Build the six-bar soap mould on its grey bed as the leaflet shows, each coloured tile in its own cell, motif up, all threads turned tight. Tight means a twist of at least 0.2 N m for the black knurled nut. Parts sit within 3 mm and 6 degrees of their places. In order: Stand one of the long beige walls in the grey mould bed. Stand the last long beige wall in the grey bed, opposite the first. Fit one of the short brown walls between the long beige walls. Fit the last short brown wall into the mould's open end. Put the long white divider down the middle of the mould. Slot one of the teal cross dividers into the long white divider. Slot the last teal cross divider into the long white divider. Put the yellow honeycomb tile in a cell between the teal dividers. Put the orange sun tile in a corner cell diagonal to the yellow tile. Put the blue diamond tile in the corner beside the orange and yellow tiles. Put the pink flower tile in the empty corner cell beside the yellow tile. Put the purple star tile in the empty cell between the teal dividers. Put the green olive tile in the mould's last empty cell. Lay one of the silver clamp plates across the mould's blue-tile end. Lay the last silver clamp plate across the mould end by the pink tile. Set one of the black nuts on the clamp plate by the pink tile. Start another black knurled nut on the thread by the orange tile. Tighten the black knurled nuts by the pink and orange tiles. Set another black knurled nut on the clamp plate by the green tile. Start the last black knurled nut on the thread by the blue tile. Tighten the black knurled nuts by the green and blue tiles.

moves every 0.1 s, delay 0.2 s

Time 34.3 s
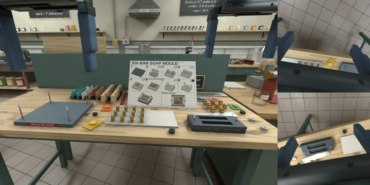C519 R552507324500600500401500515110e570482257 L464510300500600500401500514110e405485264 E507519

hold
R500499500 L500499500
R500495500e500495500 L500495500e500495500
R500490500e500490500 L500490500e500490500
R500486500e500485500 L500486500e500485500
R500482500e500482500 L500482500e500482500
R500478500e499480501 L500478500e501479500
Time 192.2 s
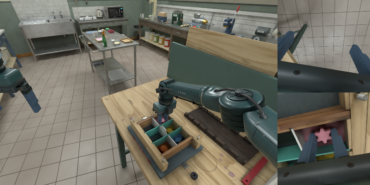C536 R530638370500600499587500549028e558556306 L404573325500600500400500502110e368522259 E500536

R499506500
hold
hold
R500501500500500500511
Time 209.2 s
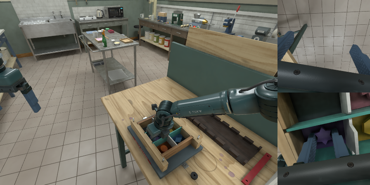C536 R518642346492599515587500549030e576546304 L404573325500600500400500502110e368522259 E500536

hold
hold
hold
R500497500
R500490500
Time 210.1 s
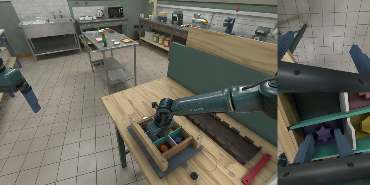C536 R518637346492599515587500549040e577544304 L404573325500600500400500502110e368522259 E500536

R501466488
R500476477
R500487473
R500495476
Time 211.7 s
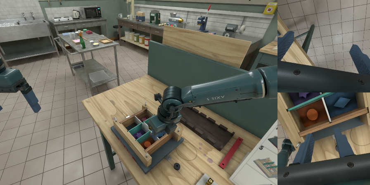C536 R518618334491599515587500549040e582530302 L404573325500600500400500502110e366522256 E500536

B492493444
B494495456
B496497471
B498499486
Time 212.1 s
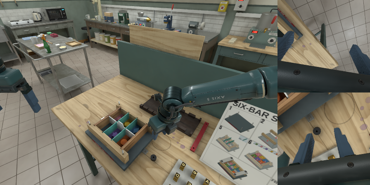C536 R518618334491599515587500549040e583530301 L404573325500600500400500502110e367522257 E500536

B499499489
B498496478
B497493460
B495491445
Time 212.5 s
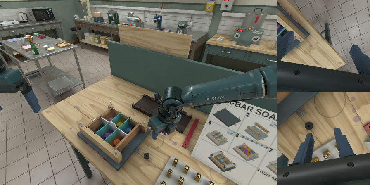C536 R518618334492599515587500549040e584530300 L404573325500600500400500502110e368522258 E500536

B494490436
B494489432
B494489432
B494490438
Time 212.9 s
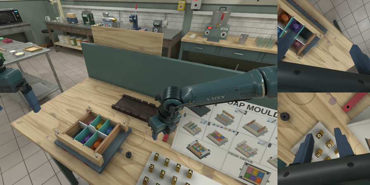C536 R518618334491599515587500549040e582530302 L404573325500600500400500502110e366522256 E500536

B495492448
B497494462
B499497478
hold
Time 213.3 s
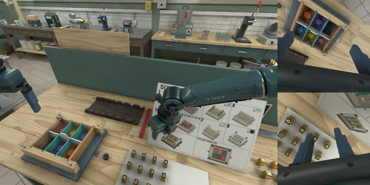C536 R518618334491599515587500549040e583530301 L404573325500600500400500502110e367522257 E500536

hold
hold
hold
hold
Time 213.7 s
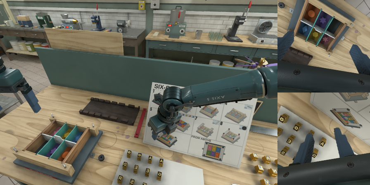C536 R518618334491599515587500549040e585530299 L404573325500600500400500502110e368522259 E500536

hold
hold
R506498498500499500516
R514498495500498500500
R526499491500497499500
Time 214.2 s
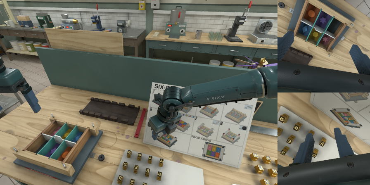C536 R518618334491599515587500549040e585530300 L404573325500600500400500502110e368522259 E500536

R537500487499496498500
R548500483498494498500
R556500480499493498500
R560500478499493498500e548508458
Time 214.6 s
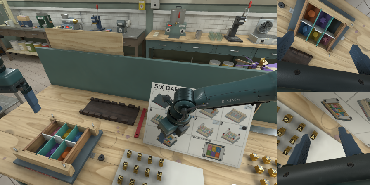C536 R528617330492599514585499553056e594529294 L404573325500600500400500502110e368522259 E500536

R560501478498493498500e547512452
R561501478498492498500e543517447
R562500478498492498500e537516443
R561500479498492498500e531515441
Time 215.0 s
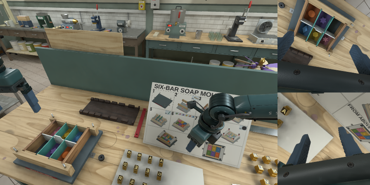C536 R553617321493599512579498561056e614532277 L404573325500600500400500502110e368522259 E500536

R561501480498493498500e523517443
R562501483498493497500
R562501487498492497500
R562500493499492498500
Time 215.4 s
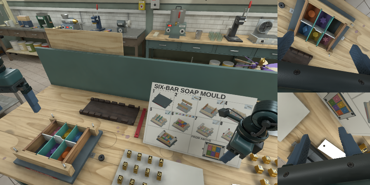C536 R579617311494599509571498570056e627539251 L404573325500600500400500502110e368522259 E500536

R564500497498493498500
R564500501498493498500
R564501502498492498500
R564501503498492498500
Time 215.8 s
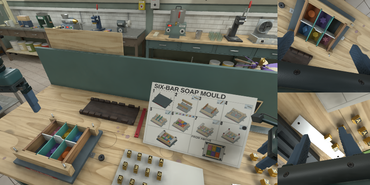C536 R606617306496600506563498578056e630543234 L404573325500600500400500502110e368522259 E500536

R565501503498493498500
R564500504499493498500
R563501503499492498500
R556505503499493498500
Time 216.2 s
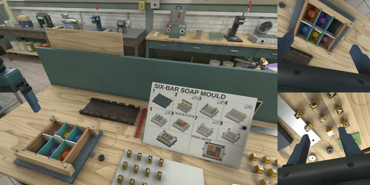C536 R634618307498600502554499584056e630543233 L404573325500600500400500502110e368522259 E500536

R548510503499494498500e496495527
R535517503499495498500
R524521503
R511530501
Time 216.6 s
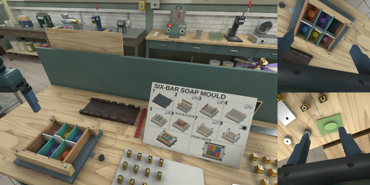C536 R658620307499600500546500589056e629542242 L404573325500600501400500502110e368522259 E500536

R504533501
R500530500
R499525500500500500500
R499517501
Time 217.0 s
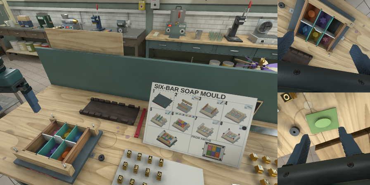C536 R665632307501600500544500590056e627544251 L404573325500600500400500502110e368522259 E500536

R500511500
hold
R500501500
hold
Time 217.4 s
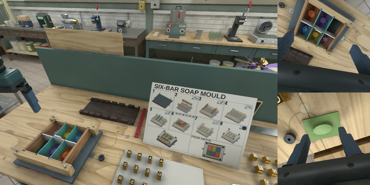C536 R665640307501600499544500590056e626548255 L404573325500600500400500502110e368522259 E500536

hold
R500503499500499500500
R499505499
R499508499500499500500
R499511499
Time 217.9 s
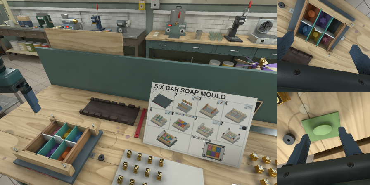C536 R665640307501600500543500590056e626548255 L404573325500600500400500502110e368522259 E500536

R500511500
R500510500
R499508500
R500505500
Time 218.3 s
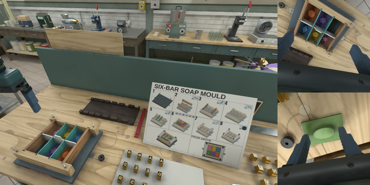C536 R665644307501600499542500591056e625550257 L404573325500600500400500502110e368522259 E500536

hold
hold
R500500500500500500460
R500500500500500500460
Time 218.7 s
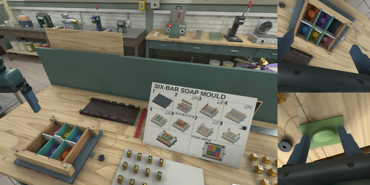C536 R665647307501600500542500591056e624551258 L404573325500600500400500502110e368522259 E500536

R500500500500500500460
R500500500500500500460
R500500500500500500490
R500500500500500500490
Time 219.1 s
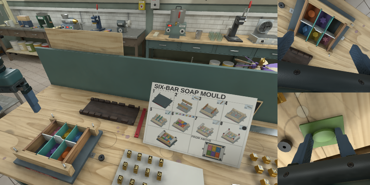C536 R665647307501600500542500591043e624551258 L404573325500600500400500502110e368522259 E500536

R500500500500500500490
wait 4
R500493500
R500485500
R500473500
R500463500
R501456500
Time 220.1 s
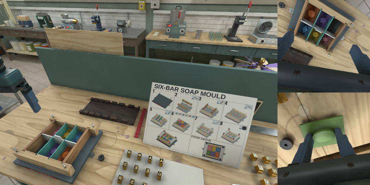C536 R665644307501600500542500591042e625550256 L404573325500600500400500502110e368522259 E500536

R501454499
R500454499
R500455499
R500454499499499500500
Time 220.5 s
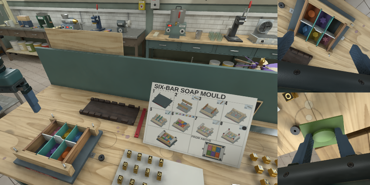C536 R665626307501600500542500591042e628543247 L404573325500600500400500502110e368522259 E500536

R500454499
R500454500
R500455500
R500455500
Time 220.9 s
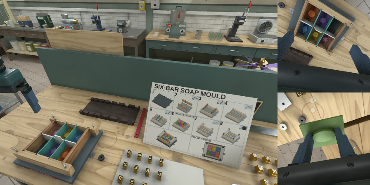C536 R665606307501600500542500591042e629541241 L404573325500600500400500502110e368522259 E500536

R500455500
R500456500
R500460500
R500470499
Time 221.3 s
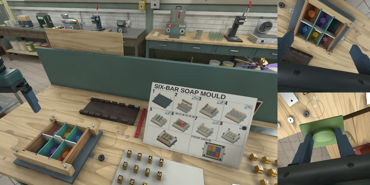C536 R665587307501600499542500591042e629538241 L404573325500600500400500502110e368522259 E500536

R500481500
R500491500
hold
R500500500
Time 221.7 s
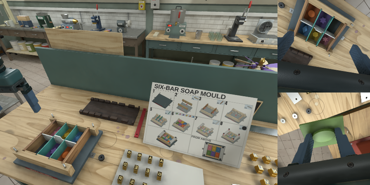C536 R665573307500600499542500591042e629535244 L404573325500600500400500502110e368522259 E500536

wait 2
B501502501
B502506503
B503511506
B504516509
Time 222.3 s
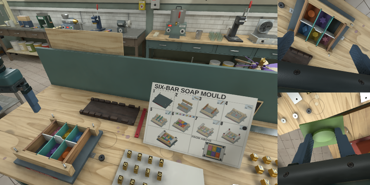C536 R665573307500600499542501591042e628535244 L404573325500600501400500502110e368522259 E500536

B506520511
B507524512
B508527514
B508530516
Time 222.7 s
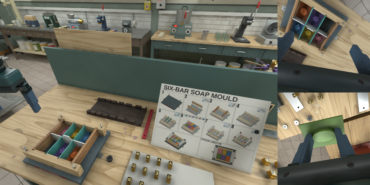C536 R665573307500600499542501591042e630535243 L404573325500600501400500502110e369522259 E500536

B509533517
B510536518
B510537519
B511538520
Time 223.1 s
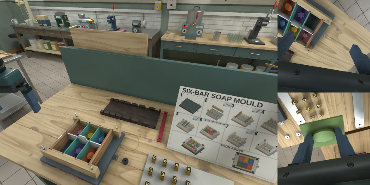C536 R665573307500600499542501591042e630535242 L404573325500600501400500502110e370522259 E500536

B511538521
B511538520
B510537520
B510536519
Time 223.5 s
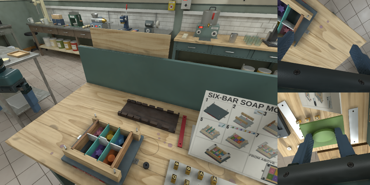C536 R665573307501600499542501591042e631535242 L404573325500600500400500502110e370522259 E500536

B509535519
B509532517
B508529515
B508526514
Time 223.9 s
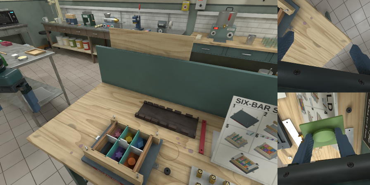C536 R665573307501600499542501591042e630535242 L404573325500600500400500502110e370522259 E500536

B507523512
B506519510
R501500500 B504515508
B503510506
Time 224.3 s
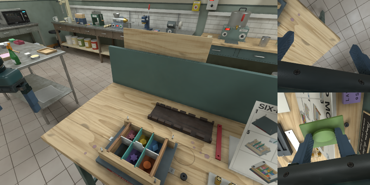C536 R665572307501600499542501591042e630535243 L404573325500600500400500502110e369522259 E500536

B501506503
hold
hold
hold
